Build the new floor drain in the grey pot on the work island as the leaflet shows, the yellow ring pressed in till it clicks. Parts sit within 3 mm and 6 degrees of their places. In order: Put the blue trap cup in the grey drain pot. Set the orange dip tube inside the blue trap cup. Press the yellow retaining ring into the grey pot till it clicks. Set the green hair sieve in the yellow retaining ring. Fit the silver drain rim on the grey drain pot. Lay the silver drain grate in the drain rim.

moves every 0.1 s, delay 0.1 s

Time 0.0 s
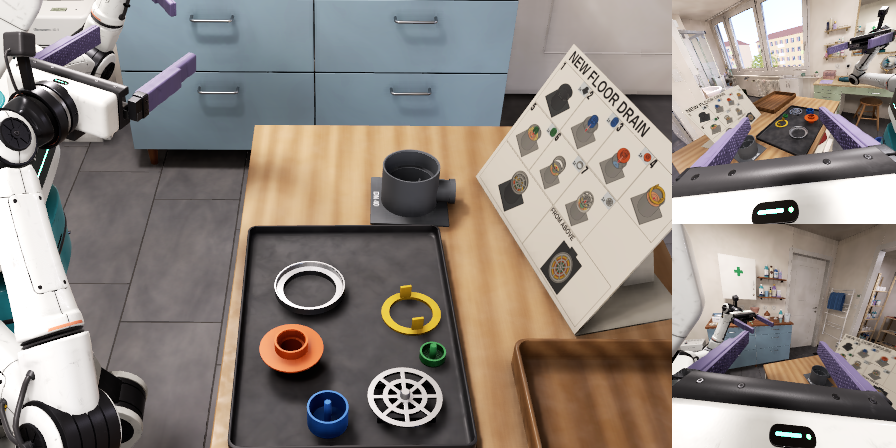C539 R440625491538507592592507462128e434676381 L450647574557518420419498442128e379702623

hold
B500500495
B499500481
B498500463
L501500498 B497500449
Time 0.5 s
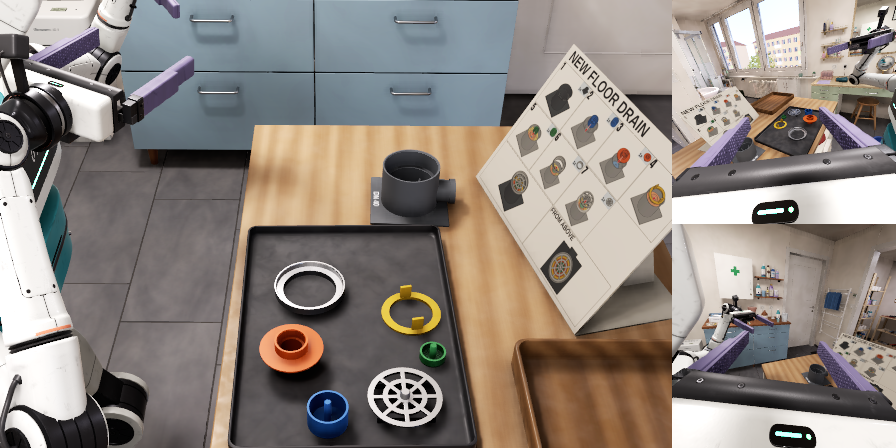C539 R440626488541507591591507458128e431676380 L453647571554518418417498445128e382702622

R500500498 B497500442
B497500440
B498500445
B498500456
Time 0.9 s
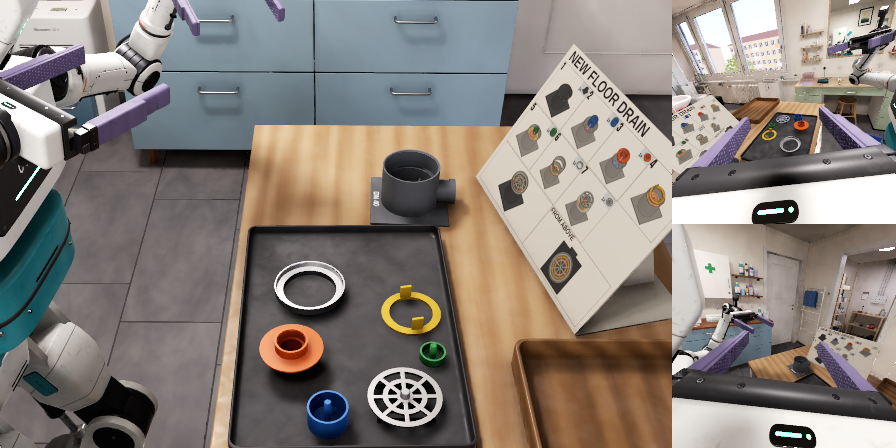C539 R436625471559507581580507441128e404676367 L466647550536519409407498463128e408702615

R500500501 L500500501 B499500473
R500500502 B499500490
L500500502
hold
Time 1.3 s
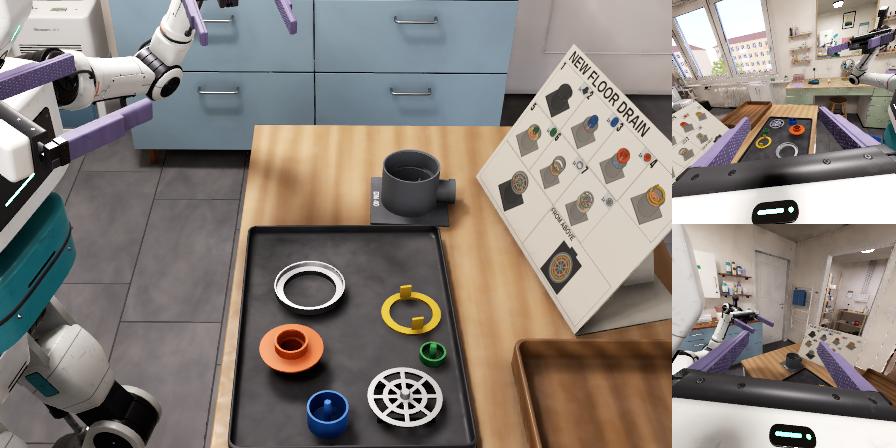C539 R435626468562507578577507437128e397676365 L468647545532518407406498467128e413702612

hold
hold
L501504494501500501460
L503508486503499501460
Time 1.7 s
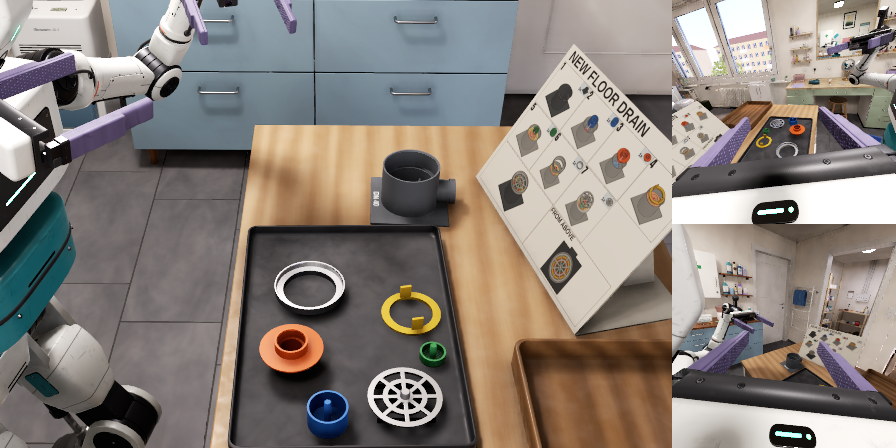C539 R435626468562507578578507437128e398676365 L468647545532519407406498467128e413702612

L506513477505498502460
L507518469506498503500
L508522462507497503500
L510523459508497504460
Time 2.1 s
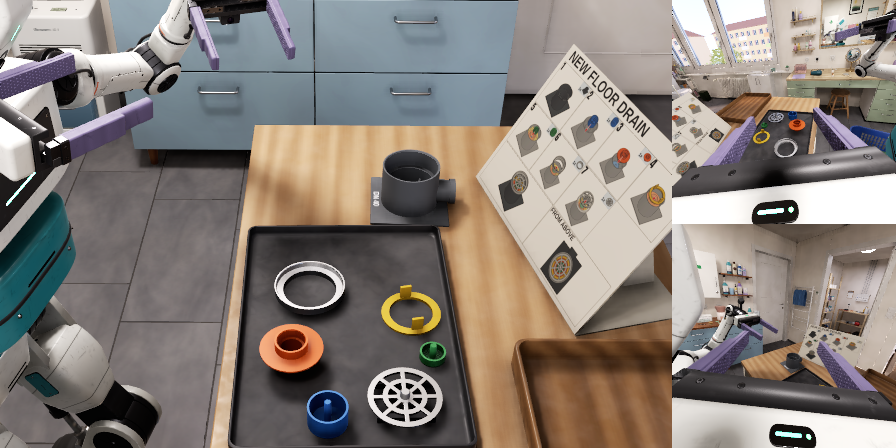C539 R435626468562507578577507437128e397676365 L471654533533528410407497464096e413700613

L509522461507497504460
L508520465506497503469e502470508
L508520467506497503500e515481498
L508520466506497503500e532499483
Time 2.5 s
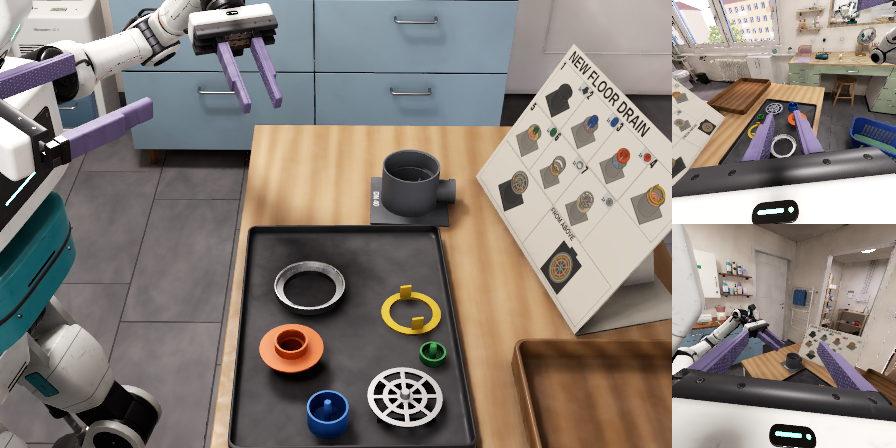C539 R435625468562507578577507437128e397676365 L475664517535540415408496460036e413687618

L509520463506497503500e540507475
L509522460507497503500e544505467
L509524457509497504500
L510524456509497504500
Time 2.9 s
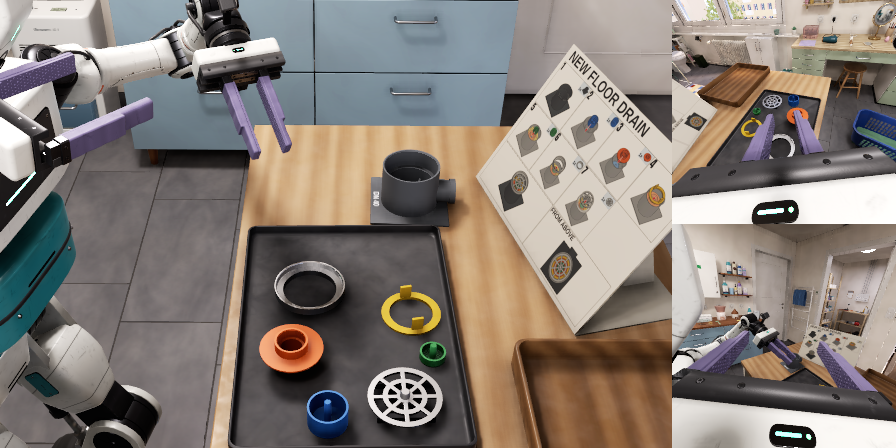C539 R435626468562507578577507437128e397676365 L479674500536551422410496456036e430688607

L510524456508496504500
L509525457508496504500
L509525457509496504500
L510524456509496504500
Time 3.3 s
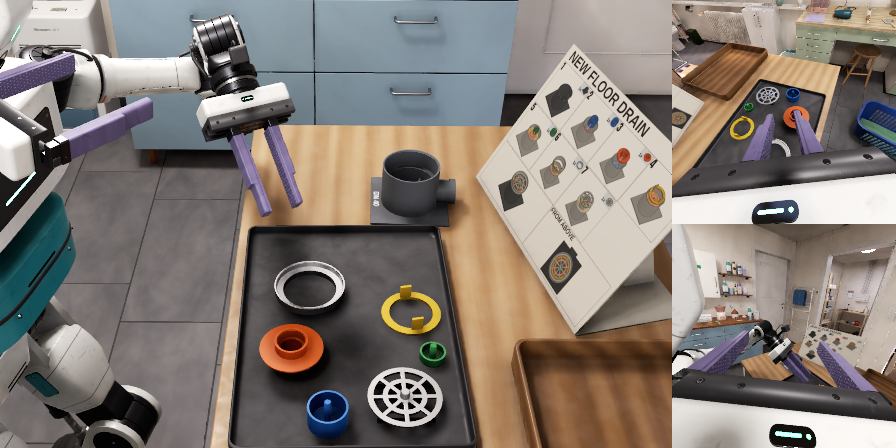C539 R435626468562507578577507437128e397676365 L483685480536563431413496451036e447688588

L510524456508497504500
L509524457508497504500
L509524457508496504500
L509524457508496504500
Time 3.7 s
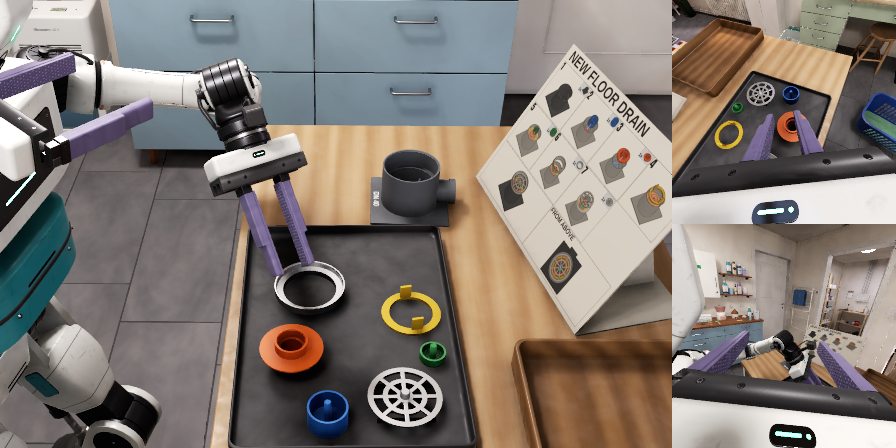C539 R435626468562507578577507437128e397676365 L488698459534575444416497445036e458686560

L509524458508497504500
L508522462508497503500
L506518468506497502500
L504512477504498502500
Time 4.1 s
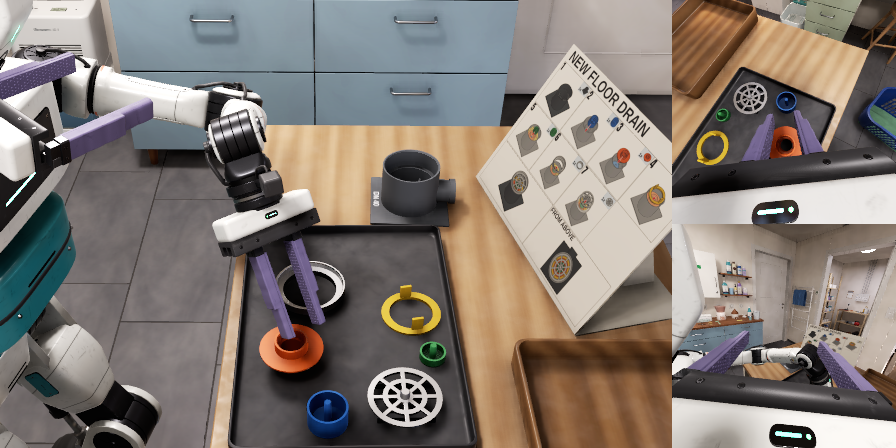C539 R435626468562507578577507437128e397676365 L491707443532583454419499442036e459683544

L504508485503499501500
L502504492
hold
hold
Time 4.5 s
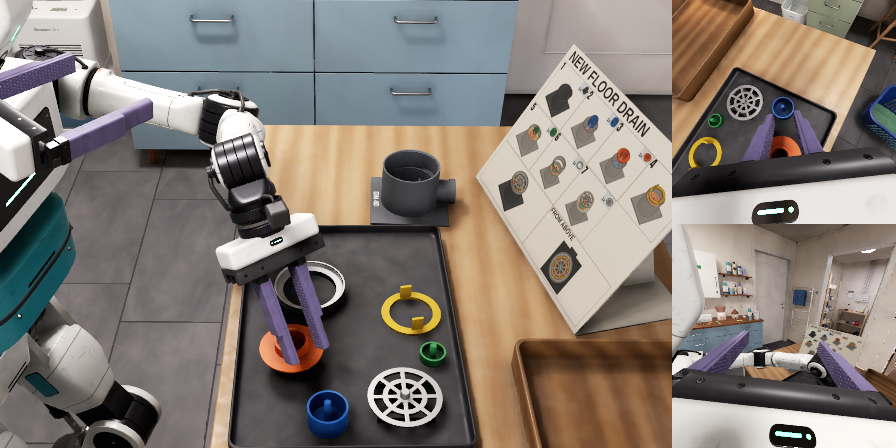C539 R435626468562507578577507437128e397676365 L492710438531585458420500441036e459681535

hold
hold
L503504496500500500484
L507509492
L511516487
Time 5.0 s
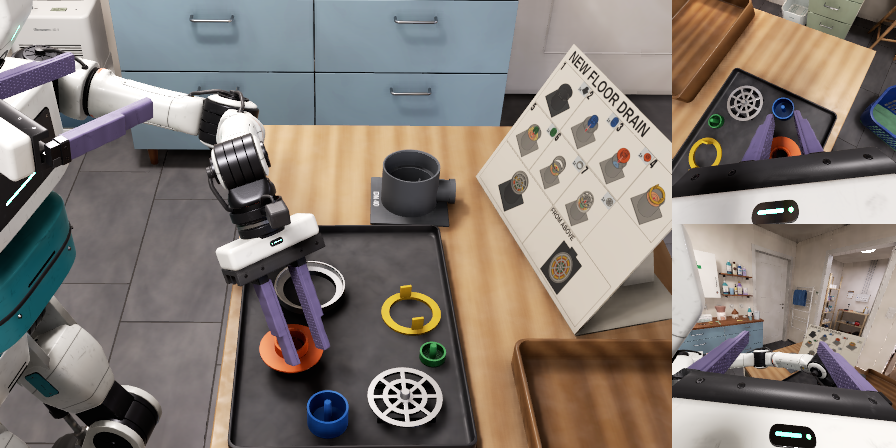C539 R435625468562507578578507437128e397676365 L493710437532585457420500441036e458681534

L514520484
L513520484499500500500
L511518486
L508515491
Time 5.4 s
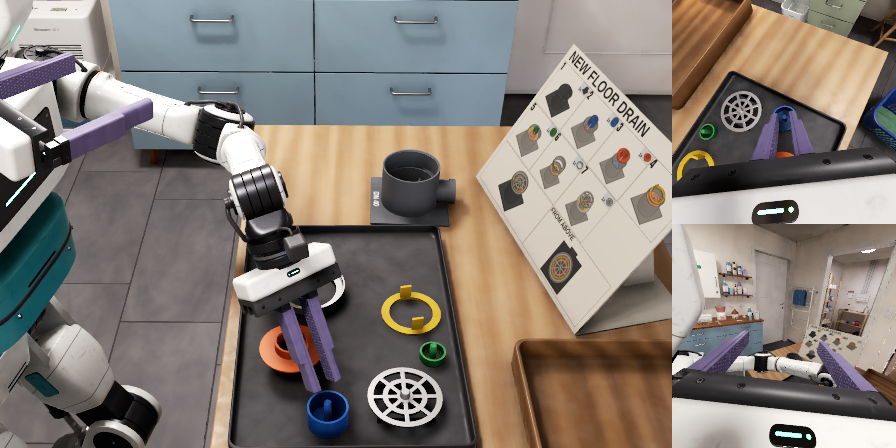C539 R435626468562507578577507437128e397676365 L498718431531585457419500441020e457683528

L504513495
L502512498
L500510500
L500506500
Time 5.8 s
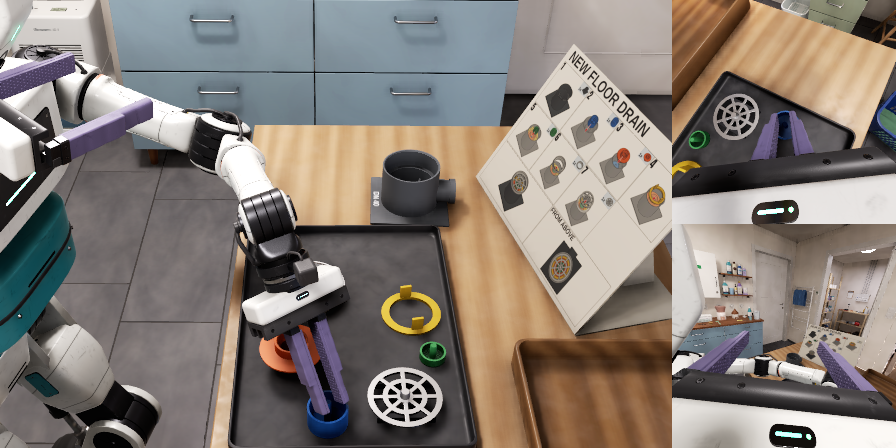C539 R435625468562507578578507437128e397676365 L501724428531585457419500441020e456686526

L500503500500500500480
hold
hold
hold
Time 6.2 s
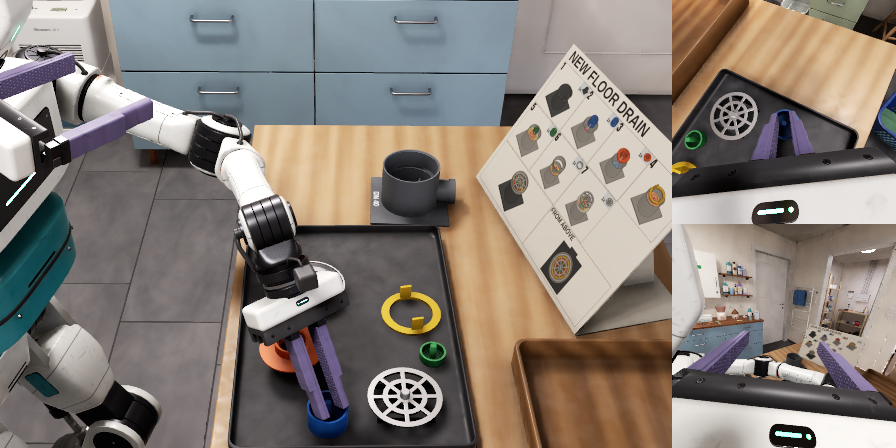C539 R435626468562507578578507437128e397676365 L501726428531585457419500441017e456687526

hold
hold
hold
L500493500
L500483500
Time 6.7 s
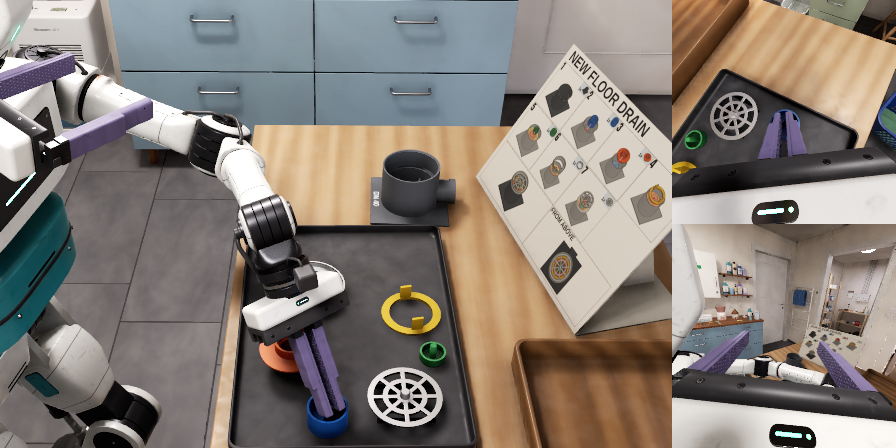C539 R435626468562507578578507437128e397676365 L501726428531585457419500441009e456686526

L500471500
L501463502
L503458510500498500500
L506459520500495500500
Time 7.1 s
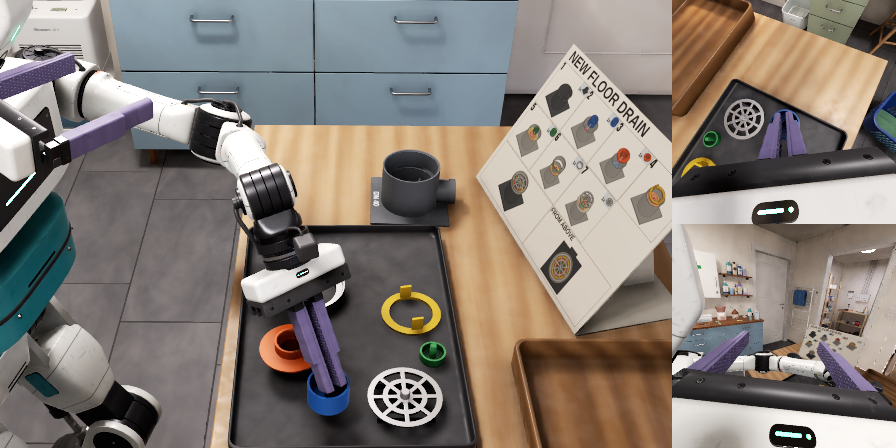C539 R435626468562507578578507437128e397676365 L501712429532585457420500440009e456680525

L511471534500491500500e506491520
L515487546500489500500
L517496551500488500500
L516499552501487501500
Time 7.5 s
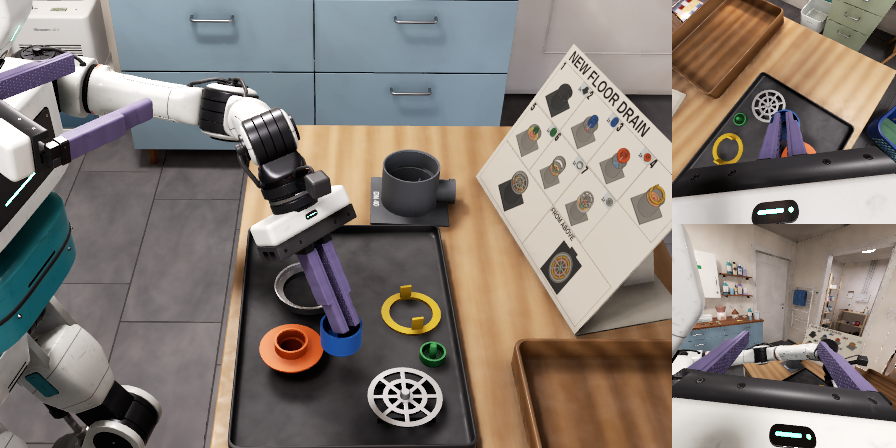C539 R435626468562507578578507437128e397676365 L506702446538584462429500430009e459676535

L515500551501487501500
L516501551500488500500
L516501552500488500500
L516500552501487501500
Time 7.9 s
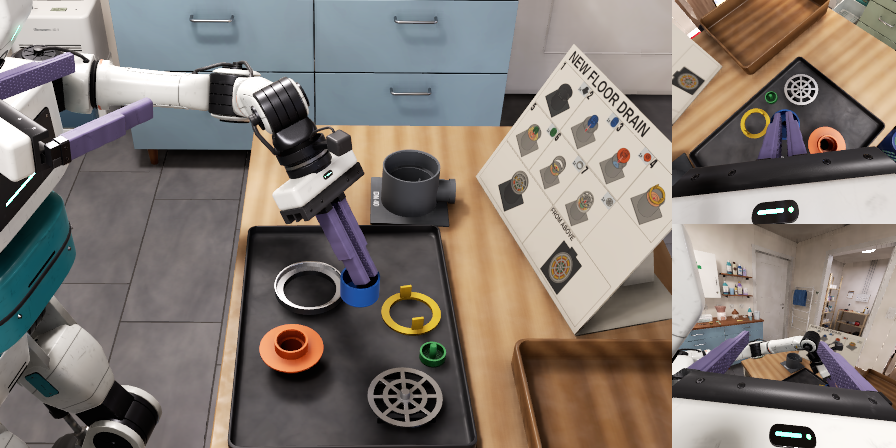C539 R435626468562507578578507437128e397676365 L514701472545584470446499416009e460678555

L516499552501487501500
L516500552500488500500
L516500552500488500500
L515500552501487500500
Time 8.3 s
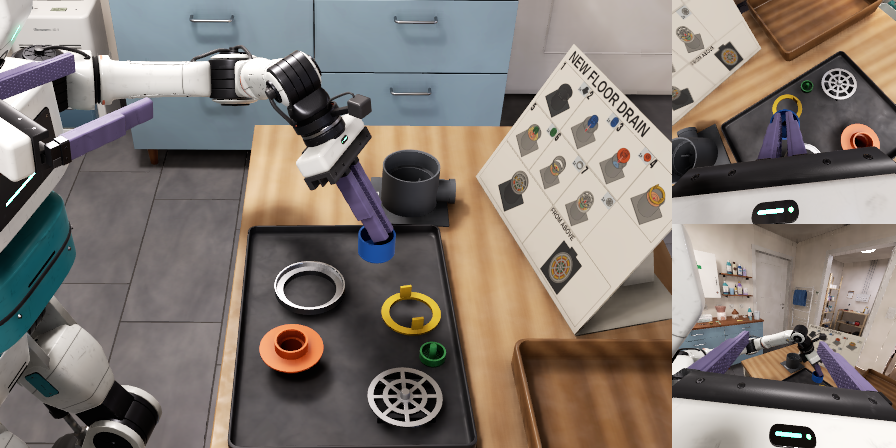C539 R435626468562507578578507437128e397676365 L520701492549584478461499408009e458678565

L515499552501487500500e492503524
L515499552500487500500
L515500552500487500500
L515500552501488500500
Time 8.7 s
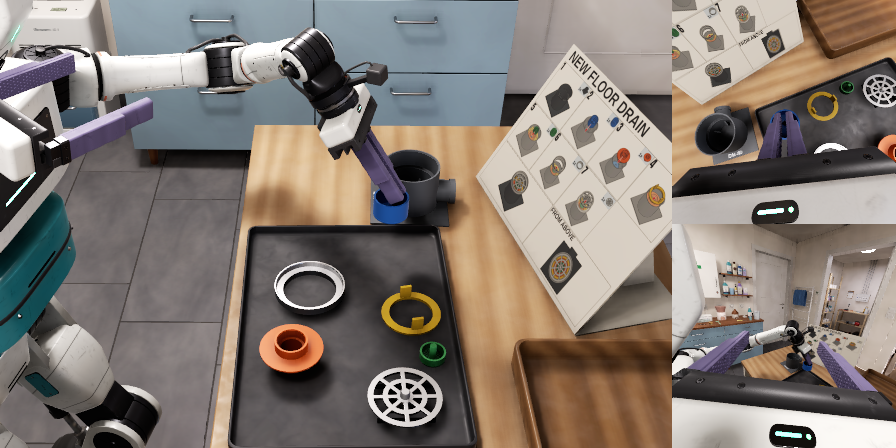C539 R435626468562507578578507437128e397676365 L527701516552585489480499402009e454679577

L515499552501488500500
L515499551500487500500
L513499546500488500500
L511500539500491500500
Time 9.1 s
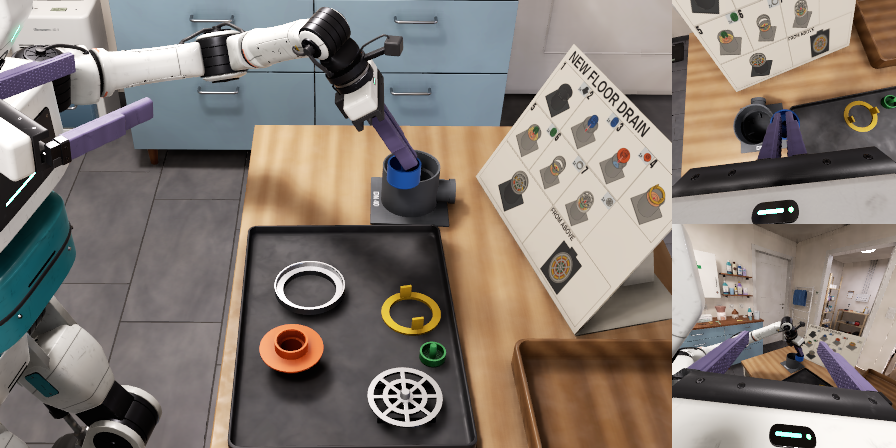C539 R435625468562507578578507437128e397676365 L533701539553585499499499400009e450678586

L508499528500493500500
L505500518501495500500
L503500509
hold
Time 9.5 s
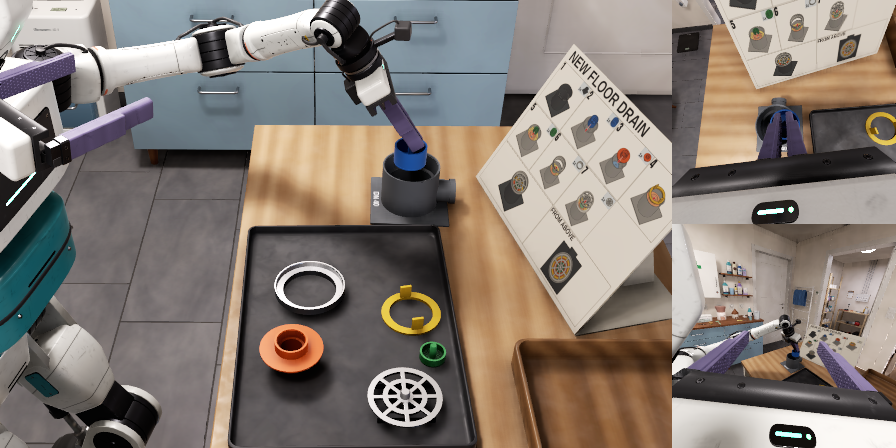C539 R435626468562507578578507437128e397676365 L536701550553585504508500400009e448678589

hold
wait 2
L502504506
L503510512
L503517513
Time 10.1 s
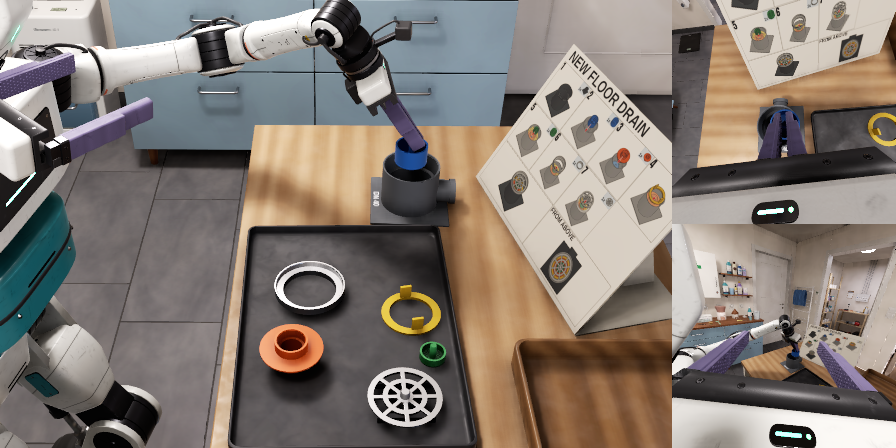C539 R435626468562507578578507437128e397676365 L537701551553585505508500400009e448678590

L503523510
L501527505
L500528501
L500526500
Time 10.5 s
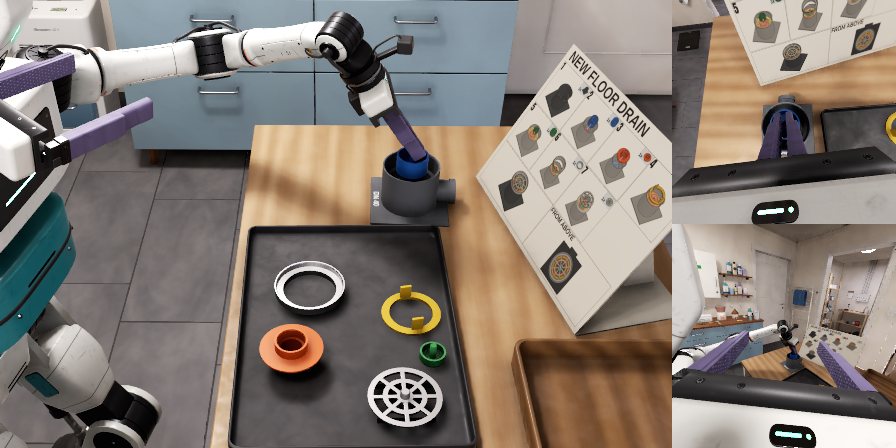C539 R435626468562507578578507437128e397676365 L538711556553585505508500400009e445682593

L500523500
L500519500
L500515500
L500512500
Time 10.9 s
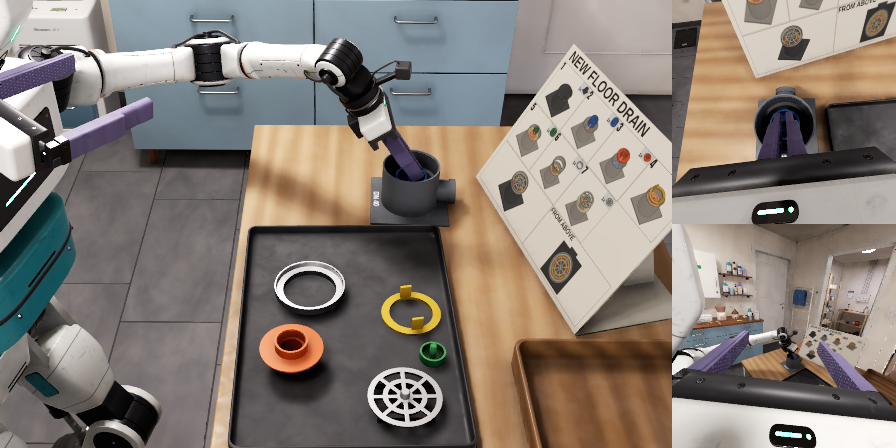C539 R435626468562507578578507437128e397676365 L538722556553585505508500400009e443686594

L500511500
hold
L499502500
hold
